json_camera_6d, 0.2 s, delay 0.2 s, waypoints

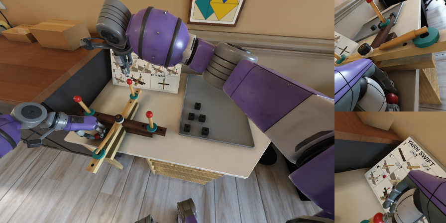R -171 -163 491, 0 61 79, -32 -75 58, 6, tips 15 37 124, 24 58 125, 6 57 125, -10 40 66. L -316 109 527, 0 61 79, -92 32 -24, 17, tips 15 -31 124, 24 -62 125, 6 -64 125, -10 -43 56. Base. Head -18 53. Camera 500, 0 -61 -79
{"right": {"position": [-0.171, -0.163, 0.491], "rotation": [-0.947, 0.254, -0.195, -0.320, -0.751, 0.577], "gripper": 0.006, "thumb": [0.015, 0.037, 0.124], "index": [0.024, 0.058, 0.125], "middle": [0.006, 0.057, 0.125], "ring": [-0.010, 0.040, 0.066]}, "left": {"position": [-0.316, 0.109, 0.527], "rotation": [0.400, 0.729, -0.556, -0.917, 0.318, -0.242], "gripper": 0.017, "thumb": [0.015, -0.031, 0.124], "index": [0.024, -0.062, 0.125], "middle": [0.006, -0.064, 0.125], "ring": [-0.010, -0.043, 0.056]}, "base": [0.000, 0.000, 0.000], "head": [-0.322, 0.917]}

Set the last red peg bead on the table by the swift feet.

{"right": {"position": [-0.172, -0.163, 0.492], "rotation": [-0.947, 0.252, -0.197, -0.320, -0.753, 0.575], "gripper": 0.006, "thumb": [0.015, 0.036, 0.124], "index": [0.024, 0.058, 0.125], "middle": [0.006, 0.057, 0.126], "ring": [-0.010, 0.040, 0.066]}, "left": {"position": [-0.316, 0.109, 0.527], "rotation": [0.400, 0.729, -0.556, -0.917, 0.318, -0.243], "gripper": 0.022, "thumb": [0.015, -0.028, 0.125], "index": [0.024, -0.064, 0.125], "middle": [0.006, -0.066, 0.125], "ring": [-0.010, -0.043, 0.056]}, "base": [0.000, 0.000, 0.000], "head": [-0.312, 0.917]}
